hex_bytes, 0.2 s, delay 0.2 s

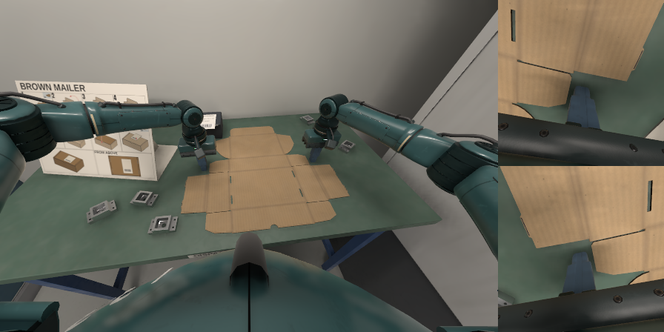R 245 434 465, -1 100 1, -99 -1 -12, 0. L -164 434 420, 0 100 0, -99 0 -13, 0. Base. Head 0 46. Camera 446, 0 71 70, 100 0 0

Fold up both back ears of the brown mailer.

7F48587F5800800800FF97FF7B27F2800800800FEF800800800800800
